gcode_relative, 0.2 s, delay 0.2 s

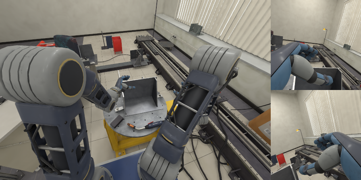R 533 -432 387, 92 29 -26, 37 -86 36, 66, tips 13 0 104, 18 78 105, 3 79 105, -10 79 102. L 618 -133 437, 25 -89 -38, -95 -16 -26, 67, tips 13 1 104, 18 -79 106, 3 -80 105, -10 -80 102. Camera 140 -23 867, 67 -20 -71, -28 -96 0

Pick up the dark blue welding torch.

T1 G91 G1 X-6.2 Y12.4 Z-36.6 A-3.4 B3.1 C5.9 S65.6
T2 G91 G1 X-8.3 Y-5.6 Z-27.6 A3.3 B2.2 C-1.7 S67.5
